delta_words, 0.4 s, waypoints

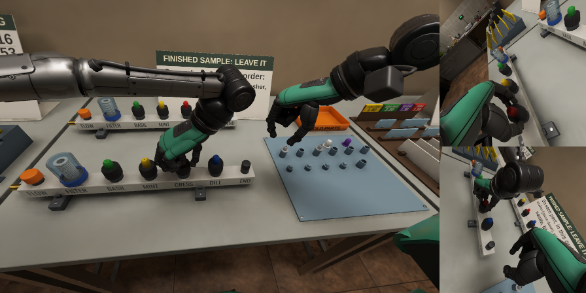R 148 234 284, 0 100 0, -80 0 59, 13, tips 15 27 124, 15 66 125, 6 44 74, -10 40 66, -22 39 60. L -76 319 268, 1 100 0, 99 -1 17, 34, tips 16 -22 124, 23 -71 125, 5 -70 124, -10 -43 56, -22 -42 51. Base. Head -19 36. Camera 409, 3 69 72, 100 -5 0

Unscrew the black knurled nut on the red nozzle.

R up 1 close 1t500500500i500500500m499500500r500500499l500500500 L near 1 cw 42 open 13t499506500i500494500m501492501r500501503l500501503 B500500500
